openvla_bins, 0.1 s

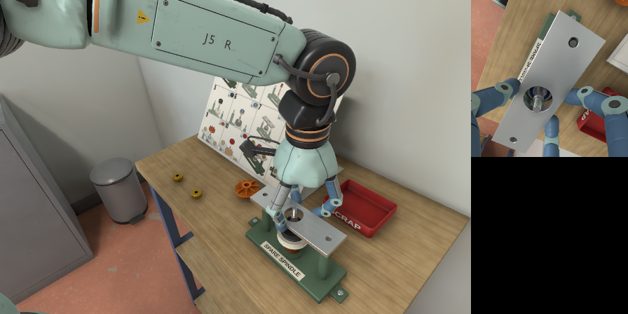R 112 92 480, 8 80 60, 77 -43 47, 48, tips 0 -45 147, 20 15 145, -20 15 145. Base. Camera 486, -9 -80 -59

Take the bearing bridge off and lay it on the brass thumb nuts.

128 120 122 128 128 128 55 128 128 128 128 128 128 128 128 128 128 128 128
